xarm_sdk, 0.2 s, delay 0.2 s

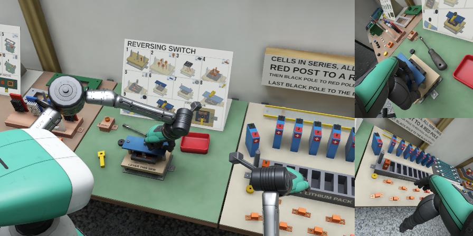R 535 -308 1069, 0 0 -100, 100 0 0, 96, tips 15 -12 123, 21 106 124, 4 106 125, -13 107 122, -28 104 102. L 530 123 946, 2 0 -100, 15 -99 1, 0, tips 19 -35 105, 19 -57 108, 7 -45 62, -10 -43 56, -22 -42 51. Base. Camera -41 -550 1926, 50 52 -69, 68 -73 -5
right.set_servo_cartesian([535.4, -308.3, 1068.9, -180.0, 0.0, 90.0])
right.set_gripper_position(850)
right.move_thumb(14.9, -12.0, 123.1)
right.move_index(21.1, 105.6, 124.2)
right.move_middle(3.9, 106.3, 125.3)
right.move_ring(-12.5, 106.7, 121.6)
right.move_little(-28.2, 104.4, 102.2)
left.set_servo_cartesian([529.6, 122.8, 945.9, 179.6, -0.8, 8.8])
left.set_gripper_position(4)
left.move_thumb(18.8, -35.5, 105.1)
left.move_index(18.5, -56.6, 107.6)
left.move_middle(6.7, -45.3, 62.3)
left.move_ring(-10.0, -42.7, 56.0)
left.move_little(-21.8, -41.8, 51.1)
base.move(0.0, 0.0, 0.0)

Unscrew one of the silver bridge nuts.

right.set_servo_cartesian([534.8, -308.5, 1068.7, -180.0, 0.0, 90.0])
left.set_servo_cartesian([525.3, 120.9, 943.5, 179.8, -0.2, 23.4])
left.set_gripper_position(0)
left.move_thumb(18.0, -40.4, 103.2)
left.move_index(19.6, -49.8, 104.5)
left.move_middle(6.8, -44.9, 62.6)
left.move_ring(-10.1, -43.0, 55.9)
left.move_little(-21.3, -41.3, 51.5)
